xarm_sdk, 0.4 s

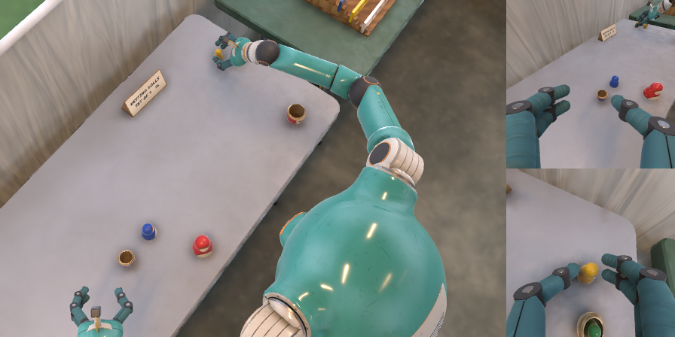R 725 -386 777, 75 1 -66, 31 -89 33, 28, tips 0 -23 146, 12 22 146, -12 22 147. L 403 398 989, 64 -54 -55, -70 -71 -11, 54, tips 0 36 145, 12 -35 146, -12 -35 146. Base. Camera 58 426 2245, 21 -35 -91, -78 -63 7
right.set_servo_cartesian([725.2, -386.2, 776.9, 153.1, -42.5, 38.0])
right.set_gripper_position(191)
right.move_thumb(0.0, -23.2, 145.5)
right.move_index(11.5, 22.3, 146.5)
right.move_middle(-11.5, 22.2, 146.7)
left.set_servo_cartesian([403.1, 398.4, 989.2, -168.5, -55.9, -54.1])
left.set_gripper_position(361)
left.move_thumb(0.0, 35.7, 145.4)
left.move_index(11.5, -35.0, 146.5)
left.move_middle(-11.5, -35.0, 146.5)
base.move(0.0, 0.0, 0.0)

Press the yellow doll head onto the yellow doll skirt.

right.set_servo_cartesian([727.1, -385.5, 774.7, 153.0, -42.5, 38.0])
right.set_gripper_position(193)
right.move_thumb(0.0, -23.4, 145.5)
right.move_index(11.5, 22.4, 146.4)
right.move_middle(-11.5, 22.3, 146.6)
left.set_servo_cartesian([402.9, 398.2, 989.0, -168.5, -55.9, -54.1])
left.set_gripper_position(365)
left.move_thumb(0.0, 36.0, 145.4)
left.move_index(11.5, -35.3, 146.5)
left.move_middle(-11.5, -35.3, 146.5)
